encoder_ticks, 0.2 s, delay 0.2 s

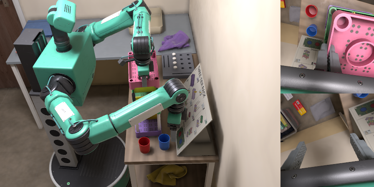R joints 114 52 -96 80 -78 105 -147, 636 -397 338, -1 0 -100, 6 100 0, 88. L joints 120 -6 -89 75 120 -96 93, 483 -174 381, 0 1 -100, -19 98 1, 3. Torso joints 567. Base. Camera 677 -1195 1269, -15 72 -67, 99 15 -7
3343,2636,955,2963,1164,3244,376,88,3418,1984,1033,2902,3410,961,3107,3,567,0,0,2048

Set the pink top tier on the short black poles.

3343,2637,955,2963,1164,3244,376,88,3406,1981,1023,2911,3400,976,3112,0,567,0,0,2048
